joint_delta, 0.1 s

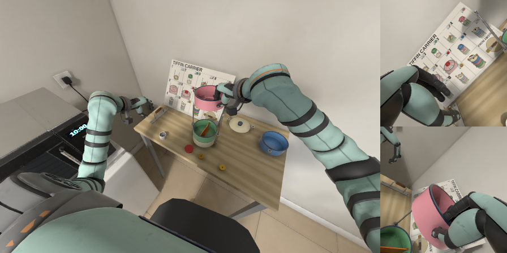R joints 66 26 -40 110 74 -94 61, 461 63 297, 19 19 -96, 67 69 27, 0, tips 14 33 103, 17 42 104, 3 43 105. L joints 8 30 24 125 77 -100 24, 433 369 190, 30 -6 -95, -93 20 -31, 25, tips 13 -20 104, 17 -58 105, 3 -58 105. Torso joints 355. Base. Head 20 47. Camera 84 30 593, 61 23 -75, 34 -94 -1

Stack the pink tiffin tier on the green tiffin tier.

R488495496499479516490500t504530482i499479488m501486491 L500500500501500500500501t500500500i500500500m500500500 B500500500 E500500
